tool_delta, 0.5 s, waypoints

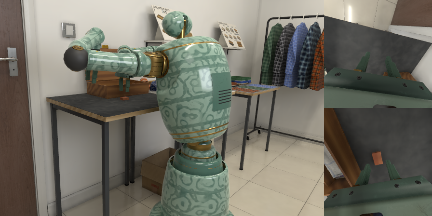R -214 230 1480, 0 100 1, 76 1 -65, 45. L -351 153 1266, -15 98 14, -74 -20 65, 45. Base. Camera 1094, 1 22 98, 100 -4 0

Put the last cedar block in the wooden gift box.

R504498533499500500498 L500500500 B500500500
